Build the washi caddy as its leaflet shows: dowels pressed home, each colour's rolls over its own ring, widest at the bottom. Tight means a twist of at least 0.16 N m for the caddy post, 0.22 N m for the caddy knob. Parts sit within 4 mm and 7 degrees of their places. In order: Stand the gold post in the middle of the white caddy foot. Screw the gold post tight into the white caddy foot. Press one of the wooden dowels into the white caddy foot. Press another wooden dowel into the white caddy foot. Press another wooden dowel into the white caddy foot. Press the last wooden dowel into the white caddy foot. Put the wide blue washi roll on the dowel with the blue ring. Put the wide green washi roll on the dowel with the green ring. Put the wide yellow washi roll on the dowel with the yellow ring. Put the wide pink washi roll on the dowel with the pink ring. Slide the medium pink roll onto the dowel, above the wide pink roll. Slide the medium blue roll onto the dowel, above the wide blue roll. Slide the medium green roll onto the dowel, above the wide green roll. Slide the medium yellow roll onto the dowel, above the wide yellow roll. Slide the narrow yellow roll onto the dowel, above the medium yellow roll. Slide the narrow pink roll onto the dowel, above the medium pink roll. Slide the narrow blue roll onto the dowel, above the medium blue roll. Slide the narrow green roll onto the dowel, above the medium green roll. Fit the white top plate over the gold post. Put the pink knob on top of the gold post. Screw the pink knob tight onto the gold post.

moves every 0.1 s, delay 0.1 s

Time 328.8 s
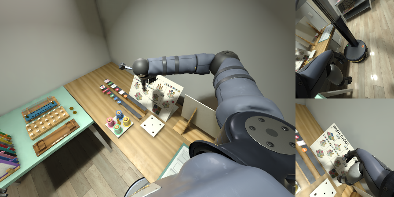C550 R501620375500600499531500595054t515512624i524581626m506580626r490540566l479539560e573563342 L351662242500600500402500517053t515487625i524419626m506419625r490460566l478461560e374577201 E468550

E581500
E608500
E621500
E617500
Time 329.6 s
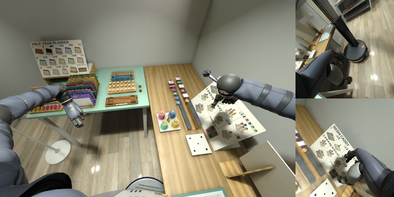C550 R600620338500600500587500549054t515512624i524581626m506580626r490540566l479539560e631563265 L400662342500600500439500580053t515487625i524419626m506419625r490460566l478461560e388577297 E511550

hold
hold
hold
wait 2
B500500496
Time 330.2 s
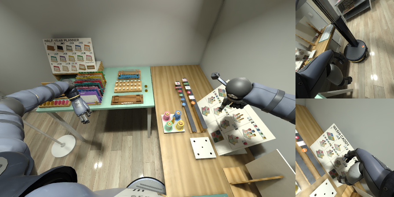C550 R602620336500600500588500547054t515512624i524581626m506580626r490540566l479539560e632563262 L402662344500600500441500581053t515487625i524419626m506419625r490460566l478461560e390577299 E512550

B500500487
B500500476
R502500499 L502499500 B500500465
B500500456
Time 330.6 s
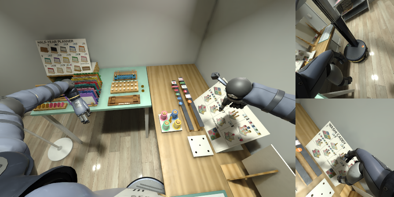C550 R602620336500600500588500547054t515512624i524581626m506580626r490540566l479539560e632563264 L402662344500600500441500581053t515487625i524419626m506419625r490460566l478461560e389577298 E512550

L502499501 B500500448
R501500499 B500500441
L501500500 B500500434
B500500429
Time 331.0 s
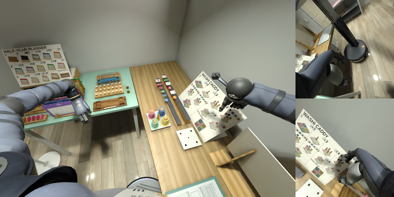C550 R602620336500600500588500547054t515512624i524581626m506580626r490540566l479539560e631563265 L402662345500600500441500581053t515487625i524419626m506419625r490460566l478461560e388577296 E512550

R501500499 B500500425
B500500423
B500500421
B500500421
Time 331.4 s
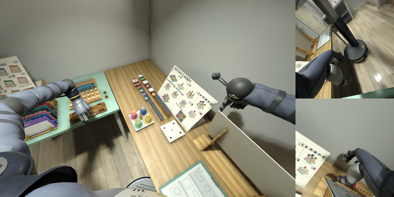C550 R602620335500600500588500547054t515512624i524581626m506580626r490540566l479539560e631563265 L403662344500600500441500581053t515487625i524419626m506419625r490460566l478461560e388577296 E512550

L500500500 B500500422
B500500425
B500500429
B500500435
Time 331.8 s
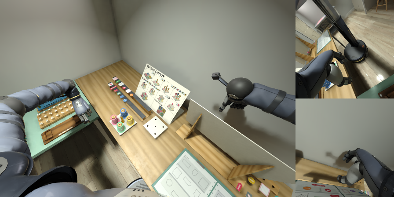C550 R602620335500600500588500547054t515512624i524581626m506580626r490540566l479539560e631563265 L403662345500600500441500581053t515487625i524419626m506419625r490460566l478461560e388577296 E512550

B500500441
L499500499 B500500449
B500500457
R498499501 B500500467
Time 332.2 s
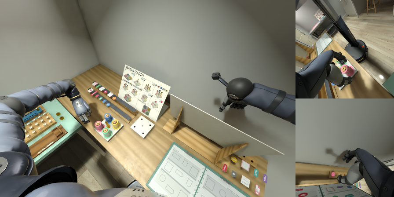C550 R602620335500600500588500547054t515512624i524581626m506580626r490540566l479539560e631563264 L402662345500600500441500581053t515487625i524419626m506419625r490460566l478461560e389577298 E512550

L499500499 B500500476
L498500499 B500500487
R499500500
hold
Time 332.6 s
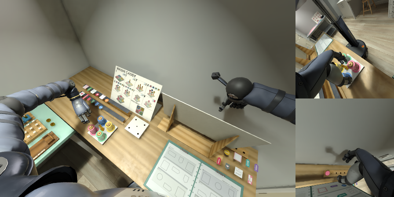C550 R602620336500600500588500547054t515512624i524581626m506580626r490540566l479539560e631563262 L402662344500600500441500581053t515487625i524419626m506419625r490460566l478461560e390577299 E512550

R499500500
hold
hold
hold
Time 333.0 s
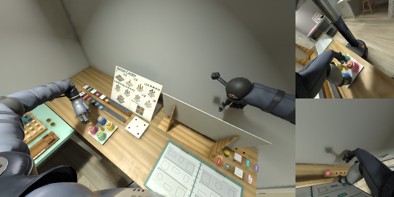C550 R602620336500600500588500547054t515512624i524581626m506580626r490540566l479539560e632563262 L402662344500600500441500581053t515487625i524419626m506419625r490460566l478461560e390577299 E512550

L511500500500499500500t500507500i500493500m500493500
L524500500500497500500t500515500i500485500m500485500
L539500500500495500500t500521499i500478499m500477500
L550500500500494500500t500519498i500481498m500481500
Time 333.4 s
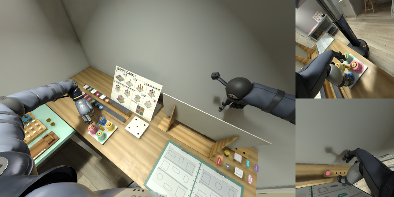C550 R602620336500600500588500547054t515512624i524581626m506580626r490540566l479539560e632563262 L412662344500600500438500578080t515500625i524405626m507405626r490460566l478461560e390577299 E512550

L556499500500494500500
L557499500500494500500e509502509
L557500501500493499500e512503511
L558500501500493499500e514506511
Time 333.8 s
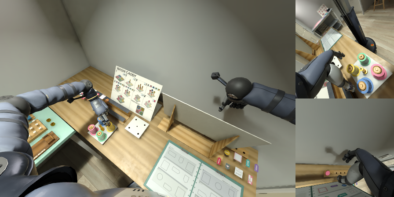C550 R602620336500600500588500547054t515512624i524581626m506580626r490540566l479539560e632563262 L434662345499600500432500573096t515512623i524394624m507394625r490460566l478461560e392578301 E512550

L556500500500493499500e515507511
L555502500500494500500
L553510500500494500500
L551519500501494499500
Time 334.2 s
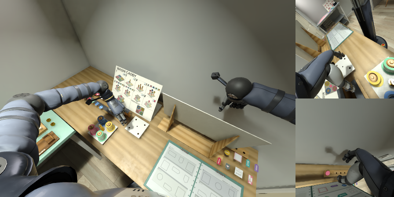C550 R602620336500600500588500547054t515512624i524581626m506580626r490540566l479539560e632563262 L458663345499600499425500566096t515512623i524394624m507394625r490460566l478461560e400581307 E512550

L547524501501493499500
L543525501500494500500e529515509
L533521500500496500500
L523514500501497500500
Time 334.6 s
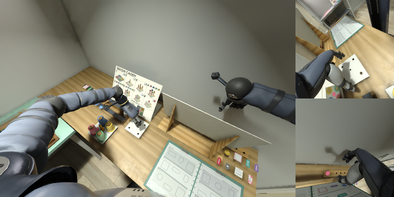C550 R602620336500600500588500547054t515512624i524581626m506580626r490540566l479539560e632563262 L478674345499600499419500559096t515512623i524394624m507394625r490460566l478461560e412589311 E512550

L511507500
L503502499
L500500499500500499500
hold
